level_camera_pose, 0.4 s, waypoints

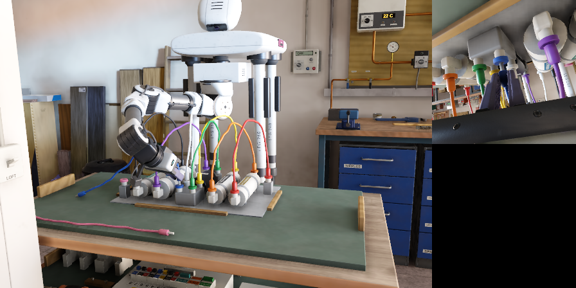R -127 317 1171, 43 62 65, -83 -1 56, 13. Base. Camera 429, 0 18 98, 100 2 0
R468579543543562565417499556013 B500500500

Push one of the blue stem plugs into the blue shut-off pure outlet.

R469580543543562565417498556000
